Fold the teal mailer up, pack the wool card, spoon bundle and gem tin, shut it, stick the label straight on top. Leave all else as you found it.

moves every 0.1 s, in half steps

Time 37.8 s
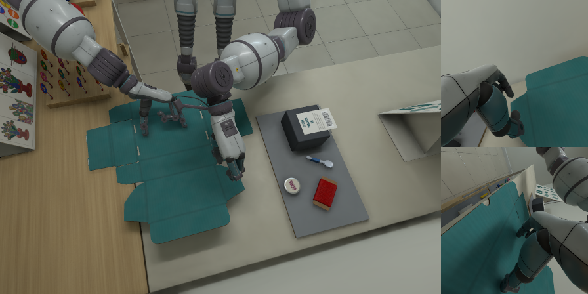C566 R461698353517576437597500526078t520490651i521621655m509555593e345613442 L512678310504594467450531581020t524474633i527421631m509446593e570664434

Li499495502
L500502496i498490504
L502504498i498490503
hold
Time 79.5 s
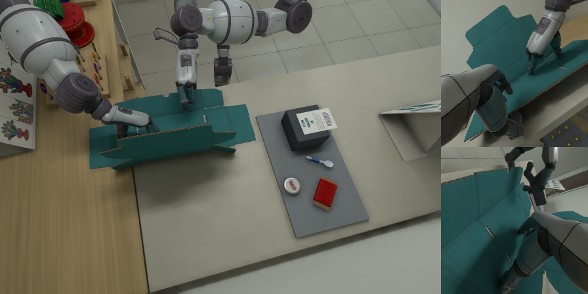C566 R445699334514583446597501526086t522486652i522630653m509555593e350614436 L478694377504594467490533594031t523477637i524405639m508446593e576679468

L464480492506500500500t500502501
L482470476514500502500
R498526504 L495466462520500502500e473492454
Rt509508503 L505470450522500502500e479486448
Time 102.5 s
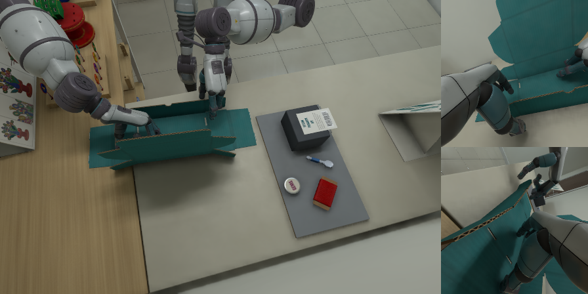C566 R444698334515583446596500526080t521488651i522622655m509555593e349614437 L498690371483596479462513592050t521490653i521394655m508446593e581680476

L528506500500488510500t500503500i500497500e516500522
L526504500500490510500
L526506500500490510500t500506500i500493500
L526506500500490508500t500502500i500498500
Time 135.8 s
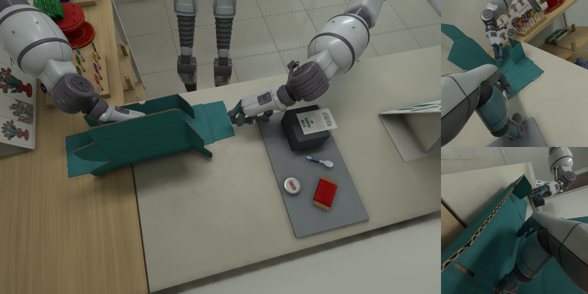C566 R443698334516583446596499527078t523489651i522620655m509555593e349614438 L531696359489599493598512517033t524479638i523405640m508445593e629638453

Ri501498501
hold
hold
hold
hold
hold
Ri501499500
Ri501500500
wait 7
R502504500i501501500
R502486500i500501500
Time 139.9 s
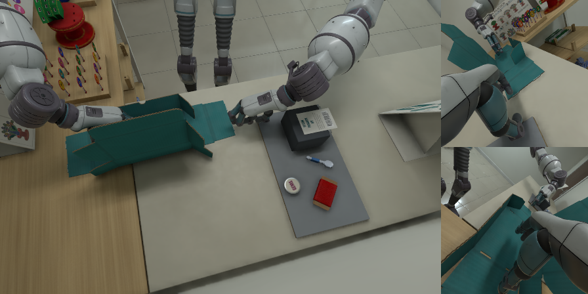C566 R427688338508599486595497532118t522487652i529629654m504620654e352604428 L531697359489599493598512517033t524479638i523405640m508445593e629638453

hold
hold
hold
hold
hold
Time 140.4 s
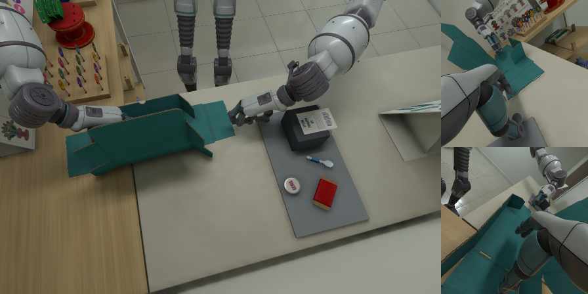C566 R427688338508599486595497532119t522486652i529629654m506630654e352604428 L531697359489599493598512517033t524479638i523405640m508445593e629638453

R504530502502500502500 L500484500506486504500t499503505i499497505
R506556502502500504500 L500470498510472506500t498506510i498495509
R506558504502500504500 L500462496512464508500t498507513i498491514
R504532500 L496464494512464508500t500508510i499492510
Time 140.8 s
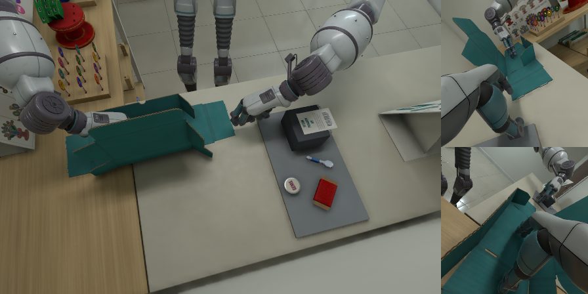C566 R428697339506599488595499532119t522486652i529629654m506630654e355607427 L531691358486599497592514536045t522486650i521396652m508445593e631636455

R500522500 L488464490512462508500t502509505i500490505
R500520500e504504496 L482472488512462508500t502510502i500490501
R498520502 L476478484512464508500t502513501i500489500
L474484480512464508500t502513500i500489500
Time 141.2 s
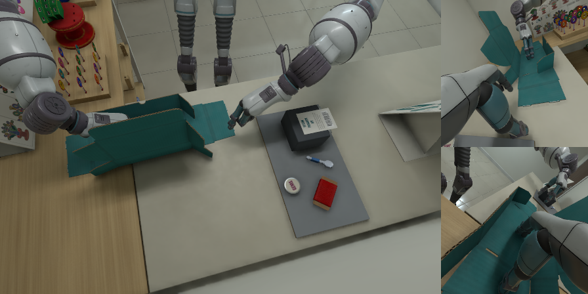C566 R428698339506599487595499532119t521485651i529629654m505630654e355608426 L527685356481598502579515560064t524499654i521383655m508445593e631637456

Ri501502500 L470482476510464508500t498513500i501492500
Rm501501501 L470484476510464508500t497512498i501490498
L470486478510464508500
L468486478512464506500
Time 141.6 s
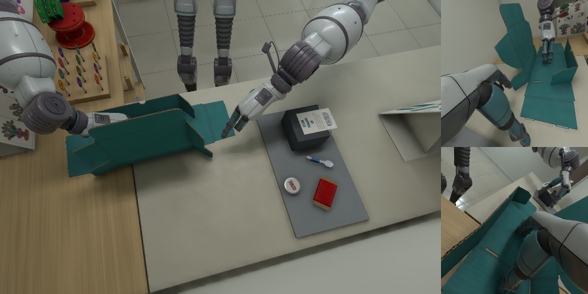C566 R428698339506599487595499532119t521485651i530630653m506630654e355608427 L521682352474596503560513579083t522513652i522372653m508445593e627641455

Rt501502500 L468488478512462506500
L468488476510462506500
L468492478510464506500
Rm501501501 L466492478510464508500
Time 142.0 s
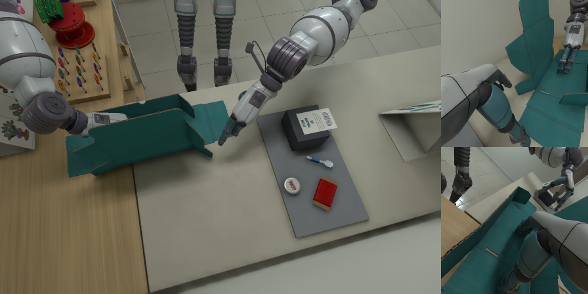C566 R428698339506599487595499532119t521485651i530630653m506630654e355608427 L515680347468595504536509593085t521513652i522371653m508445593e619648454

Rt501503501m501501501 L466496480512464508500
Rt501503501 L462504479512466506500e450534489
Rt501504501 L446514475506476502500
Rt501505501 L432526471502490500500
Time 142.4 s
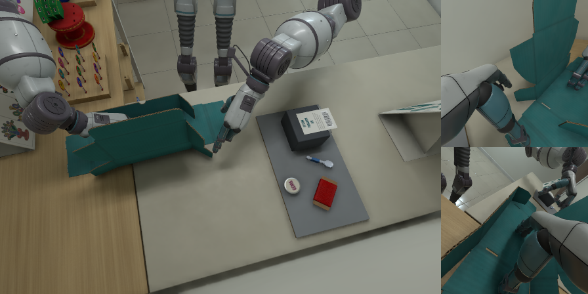C566 R428698339506599486595498532119t521486651i530630653m506630654e355608427 L506681343463593503516504599085t521514652i522371653m508445593e609655451

Rt502506501 L442538481
L468544490
R502520502m500500501 L486546498
L490544500
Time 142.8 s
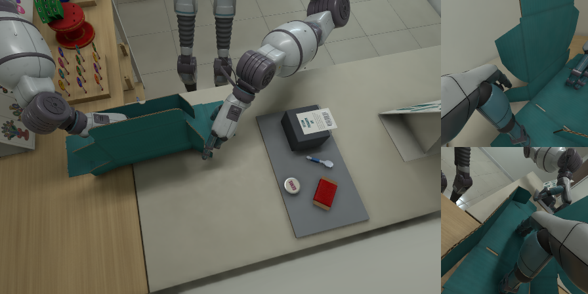C566 R428698339505599486595499532119t522487651i530630653m506632654e355607426 L499690341463593503517503599085t521514652i522371653m508445593e601660449

Rt501505501 L492528500
Rm500499501
hold
Rm500498501
hold
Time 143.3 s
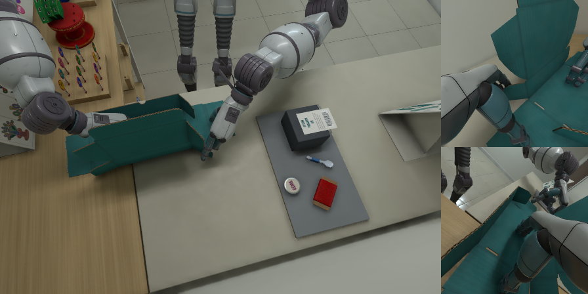C566 R428698339506599486595499532119t522487651i530630653m506632655e355607426 L499692342463593503517504599085t521514652i522371653m508445593e600661450

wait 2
Ri500499501m500498501 L500502494
hold
Rm500497501
Rt501504501
hold
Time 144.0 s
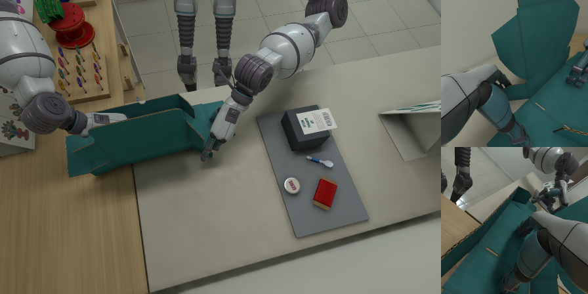C566 R428698339506599486595499532119t522487651i530629654m506631655e355608426 L499692341463593503517504599085t521514652i522371653m508445593e600661450

Rm500497501
hold
Ri499500500m500497501
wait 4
Ri500501500
hold
hold
Ri501501500
hold
hold
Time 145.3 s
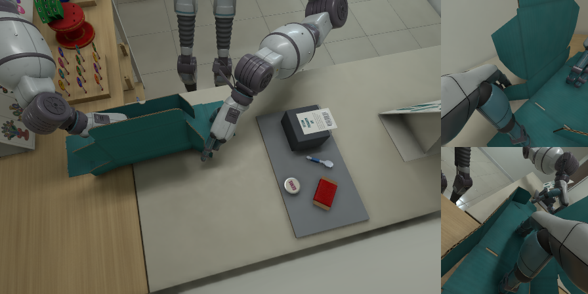C566 R428698339506599487595499532119t522487651i530630654m506631655e355608426 L499692341463593503517504599085t521514652i522371653m508445593e600661450

Ri500501500
hold
hold
hold
hold
hold
hold
hold
Rm500496501
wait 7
Ri500502499
Rm501497500
hold
Rt500505501
hold
Ri500504499
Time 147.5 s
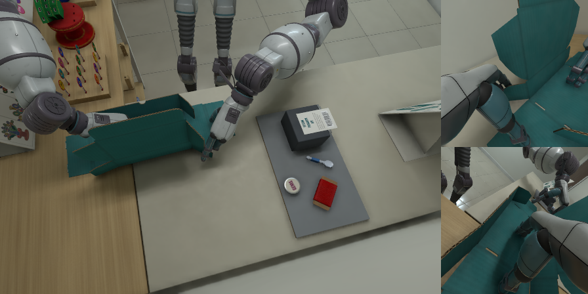C566 R428698339505599487595499532119t522487651i530628654m506630654e355608426 L499692341463593503517504599085t521514652i522371653m508445593e600661450

Rm500496502
hold
hold
Ri500499500
Ri500498501
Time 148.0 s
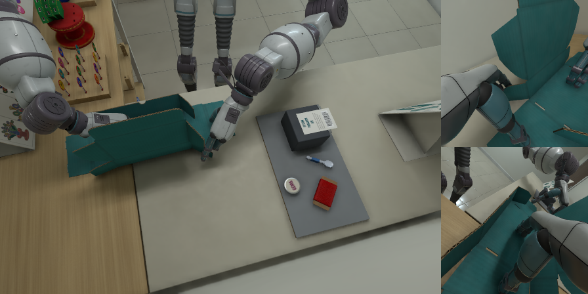C566 R428698339506599486595499532119t522487651i530632653m506631654e355608426 L499692341463593503517504599085t521514652i522371653m508445593e600661450

hold
hold
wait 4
Ri500499500
hold
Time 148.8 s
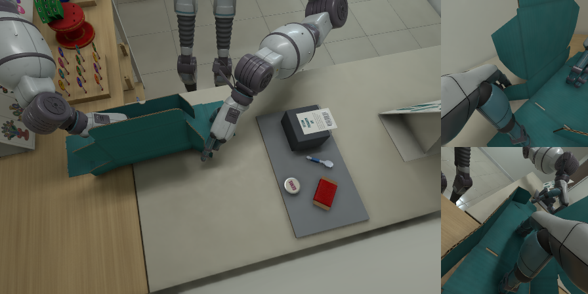C566 R428698339506599486595499532119t522487651i530630653m506631654e355608426 L499692341463593503517504599085t521514652i522371653m508445593e600661450

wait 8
Rm500495501
hold
hold
hold
hold
hold
Rm501495502
hold
hold
hold
hold
hold
hold
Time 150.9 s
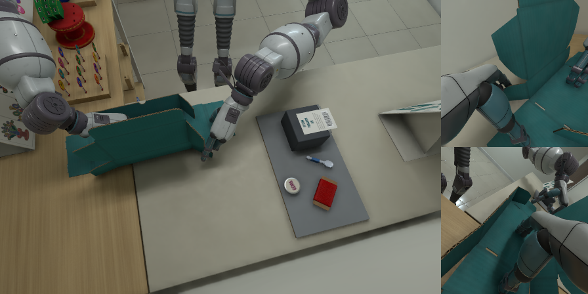C566 R428698339506599487595499532119t522487651i530629653m506630655e355608427 L499692341463593503517504599085t521514652i522371653m508445593e600661450

L504502516502490504500
L510502534502482508500
Rm500495501 L509504546502476512500
L505502542500474514500t500496501i500504501
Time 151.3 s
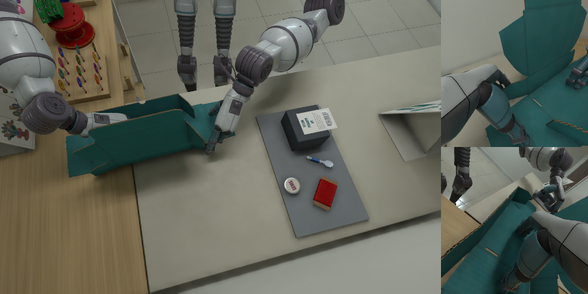C566 R428698339506599486595499532119t521487651i530629653m506630655e355608426 L500692348457590498504504600085t521513652i522371653m508445593e600664458

L499504540502476514500t500499500i500501500
L496504536500480512500t500497501i499504501
L490504528500484510500
L488504520500488508500t500496501i499506502e486518532
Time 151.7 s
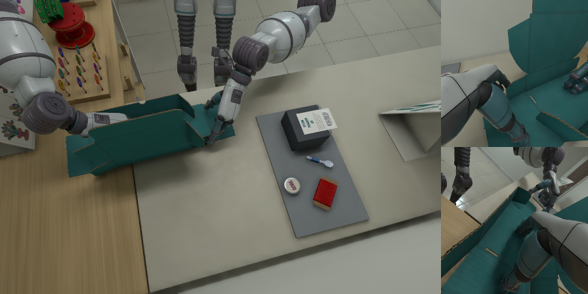C566 R428698339506599486595499532119t521487651i530629653m506630655e355608426 L499691355450586492490504599080t521510653i521375654m508445593e597671470

L486504514500488506500e484516524
Rm500496500 L486502512500488504500e478518524
L482504512500488502500t500499500
L482504510500488500500t500494501i501505501m500500499
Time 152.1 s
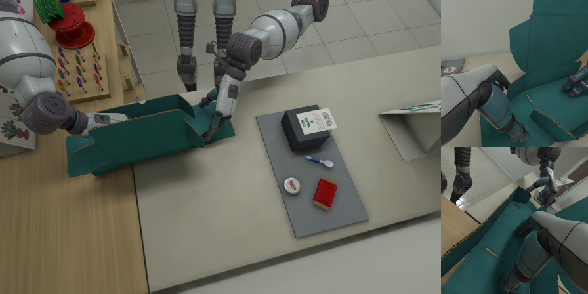C566 R428698339506599486595499532119t521487651i530629653m506630654e355608426 L496692357449585487481504598074t522507653i521378655m508445593e593674475

Rm500496501 L480504508500488500500t500484503i501515503m500500496
L480502508500488500500t501473503i502526503
L486502504500492500500t501471502i502528502m500500496
Rm500496502 Lt501479500i502521500m500500496
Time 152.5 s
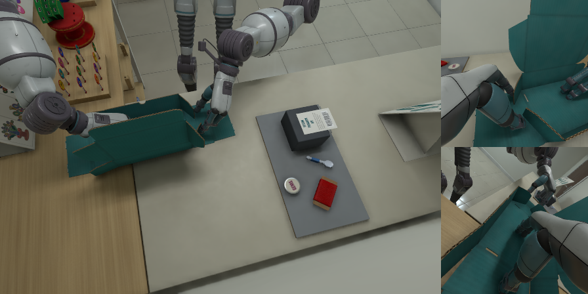C566 R428698339505599486595499532119t521487651i530630653m506630654e355608426 L493691359450585483475504597033t522479657i523406658m508445588e586678478

Lt500489499i501511499m500500496
Lt500497499i500503499m500500496
Lt500502499i500498499m500500496
Rt501504500 Lt499530498i498465496m500500508
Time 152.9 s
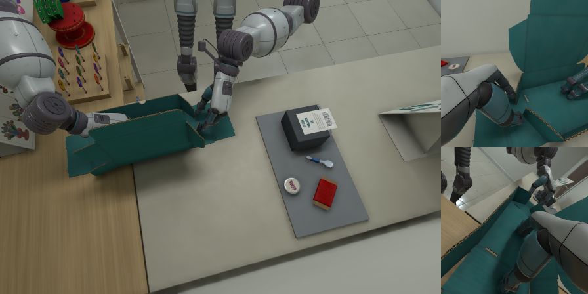C566 R428698339506599487595499532119t521487651i530630653m506630654e355608426 L493692359450585483475504597026t523474655i523409657m508445583e586678478

Lt499530498i498460494
L498504498i498463493m500500508
Rt501506501 Li499481494
Rt501506502 Li500502500
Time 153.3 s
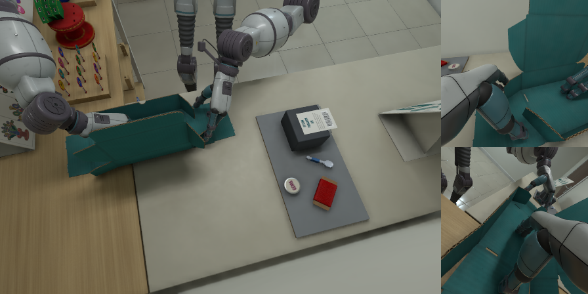C566 R428698339506599486595499532119t522486651i530630653m506630654e355608426 L492692359450585483475504597075t522502654i521366650m508446593e586678478

L500502498i501512504
Li501515505
Li501511503
Li500508502
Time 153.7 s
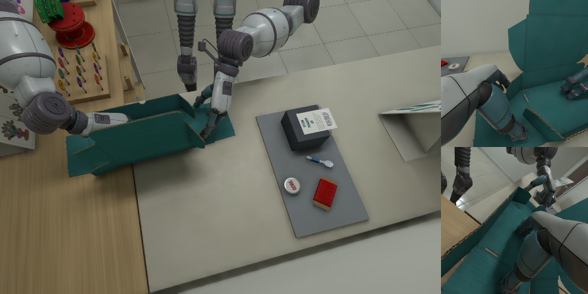C566 R428698339506599487595499532119t522486651i530630653m506630655e355608426 L492692359450585483475504597068t522503653i522382655m508446593e586678478

hold
hold
Rt501506501m500497501 Li500502500
Li500501500
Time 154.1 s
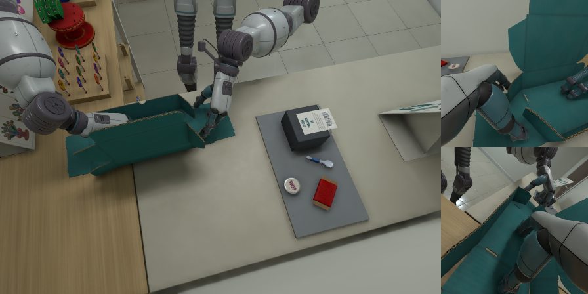C566 R428698339506599486595499532119t522487651i530630653m506630655e355608426 L492692359450585483475504597067t522503653i521385655m508446593e586678478

hold
Li500499500
Li500499499
Li500499499
Li500499499
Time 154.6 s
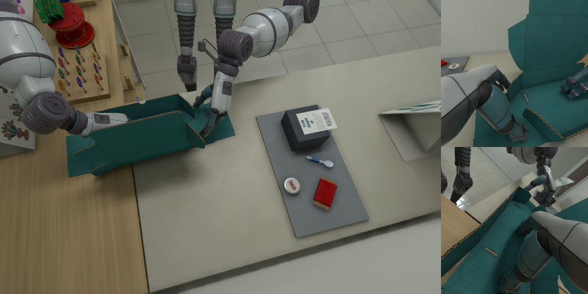C566 R428698339506599486595499532119t522487651i530630653m506631654e355608426 L492692359450585483475504597068t522503653i521383655m508446593e586678478

Li500499500
Li500499500
Li500499500
hold
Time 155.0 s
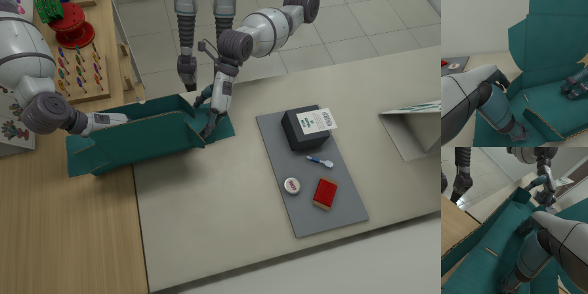C566 R428698339506599486595499532119t522487651i530630653m506631654e355608426 L492692359450585483475504597068t522503653i521382654m508446593e586678478

hold
hold
Rm501496501
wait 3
Rm500496501 Li501500501
hold
hold
